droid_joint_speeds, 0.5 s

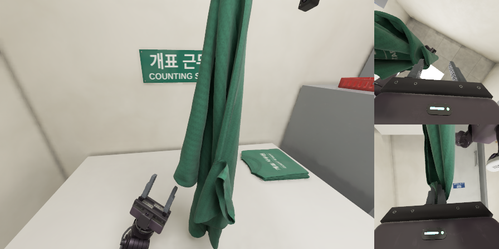R joints 146 17 -106 33 -32 108 100, 445 -55 782, -27 86 -44, -95 -30 0, 4. L joints 40 47 -95 109 83 35 28, 427 93 321, 36 -40 84, 31 90 30, 64. Torso joints 705. Base. Head 3 24. Camera 148 5 650, 91 5 -41, 5 -100 0

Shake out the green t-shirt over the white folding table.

[0.00, 0.00, 0.00, 0.00, 0.00, 0.00, 0.00, 0.95, -0.18, -0.12, 0.34, -0.05, -0.30, 0.13, 0.39, 0.53, 0.000, 0.000, 0.000, 0.000, 0.00, 0.00]
